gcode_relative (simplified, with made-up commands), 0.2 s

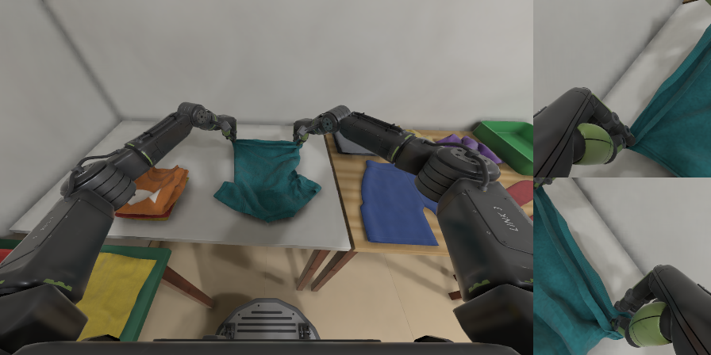R 699 -123 831, 15 9 -98, 87 47 17, 0, tips 15 43 123, 22 51 126, 6 49 126, -13 47 122, -28 49 110. L 715 139 836, 15 -9 -98, -86 47 -18, 0, tips 12 -52 121, 21 -46 124, 1 -51 126, -13 -47 122, -28 -49 109. Base. Camera 103 0 1297, 66 0 -75, 0 -100 0

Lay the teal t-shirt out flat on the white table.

T1 G91 G1 X10.5 Y0.1 Z-12.4 A-0.4 B0.5 C0.1 S0.0
T2 G91 G1 X12.5 Y0.1 Z-12.8 A0.3 B0.2 C0.0 S0.5
